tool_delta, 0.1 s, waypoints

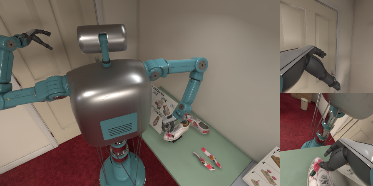R 216 887 619, 9 97 -22, -97 14 20, 12, tips 15 28 124, 16 66 125, 6 44 74. L -535 349 872, 61 59 53, 33 41 -85, 96, tips 15 12 123, 21 -106 124, 4 -106 125. Base. Camera 1038, 1 65 76, 100 -2 0

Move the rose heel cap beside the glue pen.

R479472486497500510499t501500500i500500500m500500500 L499500500500500500500 B500500500
